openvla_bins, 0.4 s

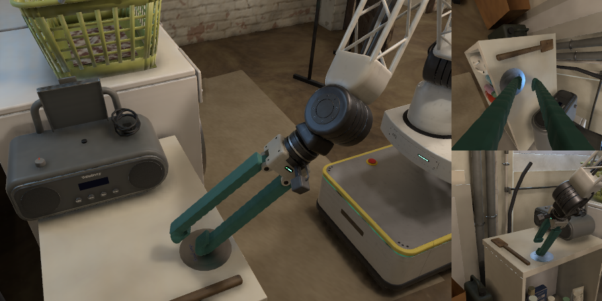R -73 189 884, -66 61 45, -75 -51 -41, 40. Camera 738, -2 -79 -61

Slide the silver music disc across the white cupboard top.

129 132 131 128 128 128 54
